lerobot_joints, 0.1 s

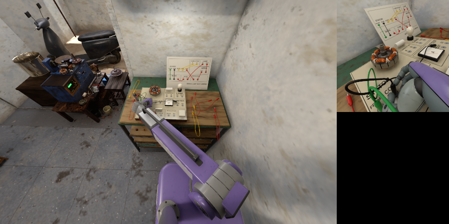R joints -43 77 127 -51 -55 144, 667 400 921, 57 44 -69, 50 -86 -14, 5, tips 18 31 104, 18 65 105, 7 36 87, -8 31 78, -18 32 69. Torso joints 697. Base. Head 2 55. Camera 28 175 1666, 58 2 -82, 4 -100 0
{"j1.pos": -42.5, "j2.pos": 77.4, "j3.pos": 127.5, "j4.pos": -50.6, "j5.pos": -54.7, "j6.pos": 143.7, "grip.pos": 5, "thumb_x.pos": 17.9, "thumb_y.pos": 30.9, "thumb_z.pos": 104.4, "index_x.pos": 18.0, "index_y.pos": 65.0, "index_z.pos": 105.0, "middle_x.pos": 6.6, "middle_y.pos": 36.0, "middle_z.pos": 86.5, "ring_x.pos": -8.5, "ring_y.pos": 31.5, "ring_z.pos": 77.6, "little_x.pos": -18.3, "little_y.pos": 32.3, "little_z.pos": 69.3, "t1.pos": 696.8, "forward.pos": 0.0, "left.pos": 0.0, "turn_left.pos": 0.0, "pan.pos": 2.2, "tilt.pos": 54.6}

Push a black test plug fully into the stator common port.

{"j1.pos": -43.3, "j2.pos": 77.1, "j3.pos": 128.4, "j4.pos": -55.1, "j5.pos": -55.9, "j6.pos": 145.0, "grip.pos": 4, "thumb_x.pos": 17.9, "thumb_y.pos": 31.0, "thumb_z.pos": 104.4, "index_x.pos": 18.5, "index_y.pos": 65.5, "index_z.pos": 105.2, "middle_x.pos": 6.6, "middle_y.pos": 36.2, "middle_z.pos": 86.8, "ring_x.pos": -8.8, "ring_y.pos": 31.1, "ring_z.pos": 77.5, "little_x.pos": -18.1, "little_y.pos": 32.5, "little_z.pos": 69.6, "t1.pos": 696.7, "forward.pos": 0.0, "left.pos": 0.0, "turn_left.pos": 0.0, "pan.pos": 2.2, "tilt.pos": 54.6}
